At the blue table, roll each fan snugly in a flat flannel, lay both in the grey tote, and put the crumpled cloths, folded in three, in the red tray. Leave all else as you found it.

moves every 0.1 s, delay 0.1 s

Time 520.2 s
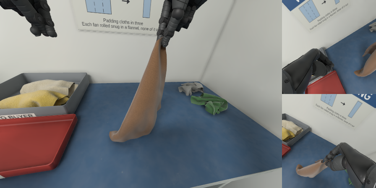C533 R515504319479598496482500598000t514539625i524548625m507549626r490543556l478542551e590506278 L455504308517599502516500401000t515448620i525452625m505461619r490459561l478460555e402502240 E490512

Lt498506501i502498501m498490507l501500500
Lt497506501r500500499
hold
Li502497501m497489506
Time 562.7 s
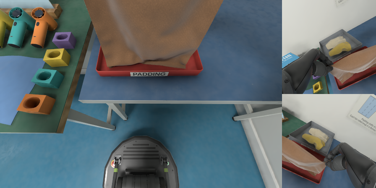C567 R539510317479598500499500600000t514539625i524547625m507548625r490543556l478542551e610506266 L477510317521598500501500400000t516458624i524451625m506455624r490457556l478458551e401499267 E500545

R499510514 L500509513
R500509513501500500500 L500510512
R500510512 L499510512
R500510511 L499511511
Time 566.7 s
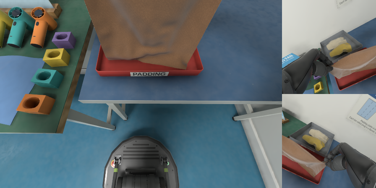C567 R539505316479598500499500600000t514539625i524547625m507548625r490543556l478542551e609504265 L477505315521598501502500400000t516458624i524451625m506455624r490457556l478458551e402496266 E500545

R501489481 L499489481
R501492480 L499491480
R501493482 L499493482
R501495486 L499495486
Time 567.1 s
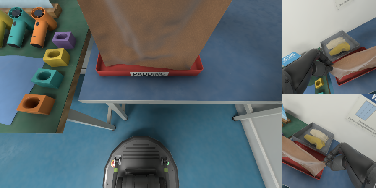C567 R540501309479598500499500600000t514539625i524547625m507548625r490543556l478542551e609502263 L477501309521598501502500400000t516458624i524451625m506455624r490457556l478458551e402494264 E500545

R500497492 L499498492
hold
hold
hold
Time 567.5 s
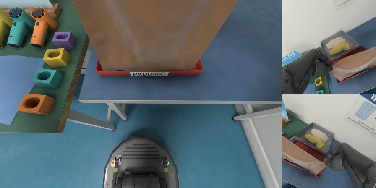C567 R540501307479598500499500600000t514539625i524547625m507548625r490543556l478542551e610501262 L477501306521598500502500400000t516458624i524451625m506455624r490457556l478458551e401494263 E500545

hold
hold
hold
R500500502 L500499502
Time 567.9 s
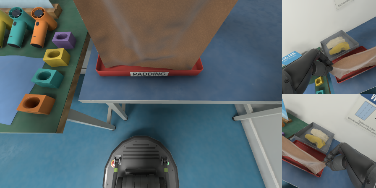C567 R540501307479598500499500600000t514539625i524547625m507548625r490543556l478542551e610501262 L477501306521598500502500400000t516458624i524451625m506455624r490457556l478458551e401494263 E500545

R500501505 L500500505
R500503510 L500502510500501500500
R499504513 L500504513
R499505514 L499505514
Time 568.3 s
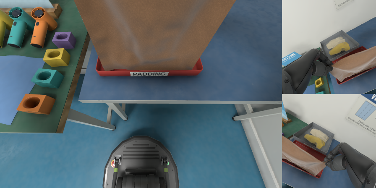C567 R540502310479598500499500600000t514539625i524547625m507548625r490543556l478542551e610502263 L477502309521598500501500400000t516458624i524451625m506455624r490457556l478458551e401494264 E500545

R499505513 L499505514
R500505513 L499505513
R500506513 L500505512e502502503
R500507513 L500506512
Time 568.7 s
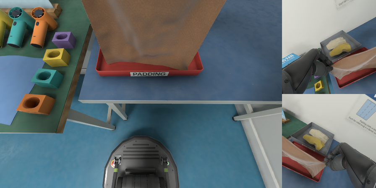C567 R540504315479598499499500600000t514539625i524547625m507548625r490543556l478542551e609503265 L477504314521598500501500400000t516458624i524451625m506455624r490457556l478458551e402496266 E500545

R500507512e499502503 L500506512
R500507512 L499507512
R500508511 L499508512
R500509511 L499510511
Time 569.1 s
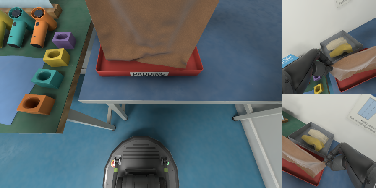C567 R540507320479598499499500600000t514539625i524547625m507548625r490543556l478542551e609504266 L477507320521598500501500400000t516458624i524451625m506455624r490457556l478458551e402497267 E500545

R500509511 L500510511
R499508509 L500507509
R499506506 L500505506
hold
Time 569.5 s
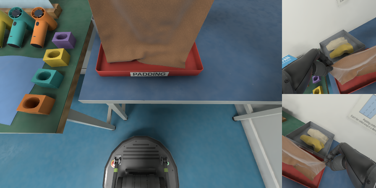C567 R540511325479598499499500600000t514539625i524547625m507548625r490543556l478542551e609506268 L477511324521598500501500400000t516458624i524451625m506455624r490457556l478458551e402499269 E500545

R500500500
L499499499
hold
hold
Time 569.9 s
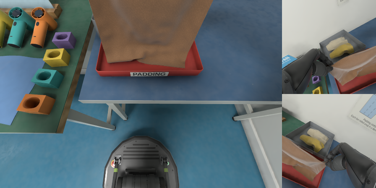C567 R540512325479598500499500600000t514539625i524547625m507548625r490543556l478542551e609507268 L477511324521598500501500400000t516458624i524451625m506455624r490457556l478458551e402500270 E500545

L500499499
hold
hold
hold
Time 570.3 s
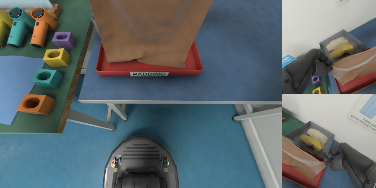C567 R540512325479598500499500600000t514539625i524547625m507548625r490543556l478542551e609507268 L477511324521598500501500400000t516458624i524451625m506455624r490457556l478458551e402500270 E500545

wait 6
R500495497 L500495497
R499491495 L500491495
R499485491 L500486491
R499482489 L500483489
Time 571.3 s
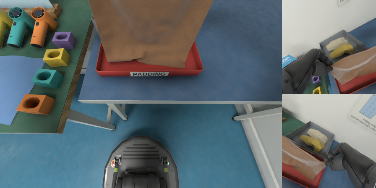C567 R540510325479598500499500600000t514539625i524547625m507548625r490543556l478542551e608506268 L477510324521598500501500400000t516458624i524451625m506455624r490457556l478458551e402499269 E500545

R500481487 L500482487
R500482487500501499500 L500482486
R500484485 L500484486
R499485485 L500485485
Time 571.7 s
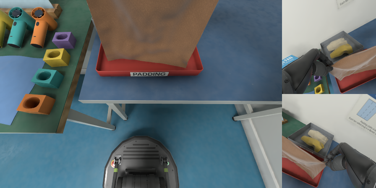C567 R540504320479598500499500600000t514539625i524547625m507548625r490543556l478542551e607503267 L477504320521598500501500400000t516458624i524451625m506455624r490457556l478458551e403497268 E500545

R499485484 L500485484
R500484484 L500485483
R500485482 L500485483
R500486481 L500486482e501491491
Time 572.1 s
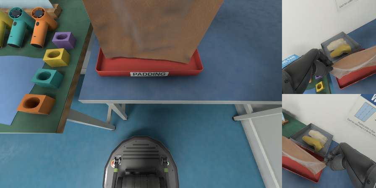C567 R540499315480598500500500600000t514539625i524547625m507548625r490543556l478542551e606500265 L477499314521598500501500400000t516458624i524451625m506455624r490457556l478458551e404494266 E500545

R500488480 L500488481
R500490480 L499490480
R500494479 L500494478
R500498478e506498491 L500497477
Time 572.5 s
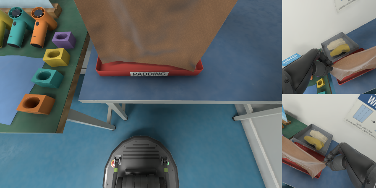C567 R540494308480598500500500600000t514539625i524547625m507548625r490543556l478542551e606498263 L477494307521598500501500400000t516458624i524451625m506455624r490457556l478458551e404491262 E500545

R500500476 L500501476
R500502476 L500502476
R499503480 L500503480
R500505486 L499505486
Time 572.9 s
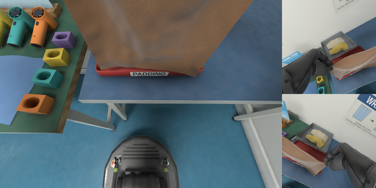C567 R540494299480598500500500600000t514539625i524547625m507548625r490543556l478542551e609497259 L477494299521598501501500400000t516458624i524451625m506455624r490457556l478458551e402490260 E500545

R500510492 L499510492
R500515496 L500515496
R499516498 L500516498
R500513498 L500514498
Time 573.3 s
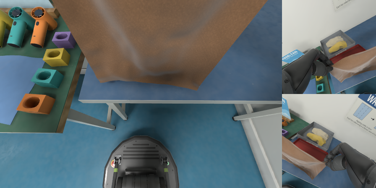C567 R540498296480598500500500600000t514539625i524547625m507548625r490543556l478542551e611499259 L477498295521598500501500400000t516458624i524451625m506455624r490457556l478458551e400491259 E500545

R500507498
R500503498
L500499499
hold
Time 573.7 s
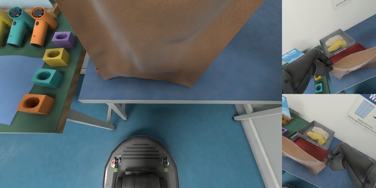C567 R540502295480598500500500600000t514539625i524547625m507548625r490543556l478542551e613501258 L477502295521598500501500400000t516458624i524451625m506455624r490457556l478458551e398493260 E500545

hold
hold
L499499499
hold
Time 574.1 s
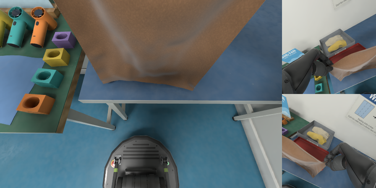C567 R540502295480598500500500600000t514539625i524547625m507548625r490543556l478542551e613501258 L477502295521598500501500400000t516458624i524451625m506455624r490457556l478458551e399493260 E500545

hold
hold
L500499499
hold
